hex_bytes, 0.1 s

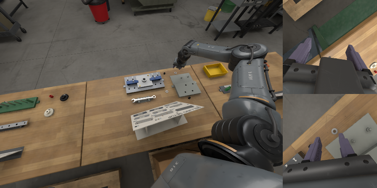R 334 670 625, 12 93 35, 95 0 -32, 46. L -456 658 -261, -34 94 6, -81 -32 50, 94. Base. Head -41 63. Camera 776, 0 89 45, 100 0 0

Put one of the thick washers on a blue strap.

8008008008008008008388008008008008008000007CE7AC7FF800800
